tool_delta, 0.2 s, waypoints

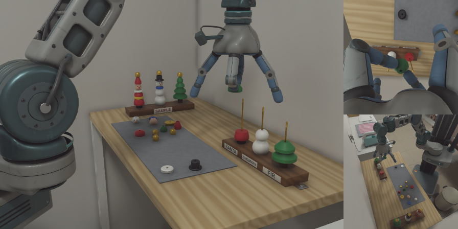R 144 200 792, -1 100 0, 30 0 95, 23, tips 0 -21 127, 98 0 156, 0 21 128, -97 0 156. Camera 370, -1 30 95, 100 2 0

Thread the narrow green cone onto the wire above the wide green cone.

R449480502500499503485t500507495i500500500m500489491r500500500
